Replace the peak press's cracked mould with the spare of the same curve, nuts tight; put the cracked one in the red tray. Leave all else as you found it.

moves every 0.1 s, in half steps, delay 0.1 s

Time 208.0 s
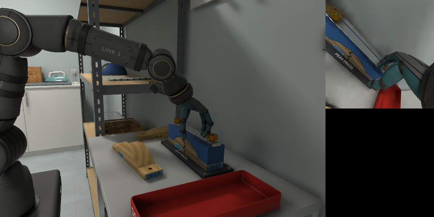C512 R519548385501600500592500539046t513509604i518569605m505566605e420486365

R551502473
R542502492i499505500
Ri499506500
Ri500504500
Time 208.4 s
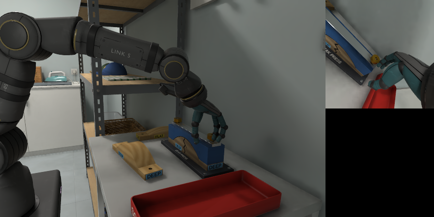C512 R527548378500600500592500539047t513509604i518567605m504569605e427489364

Ri500501500
Ri500499500
R502500499i500499500
R502500503
R502500520
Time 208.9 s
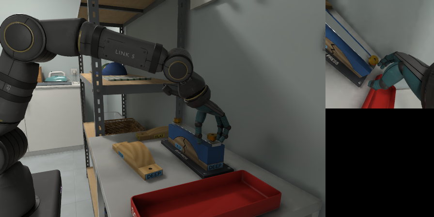C512 R528549379500600500592500538048t513509604i517570605m504570605e428489364

R499500539
R489500557
R478500570
R464500566
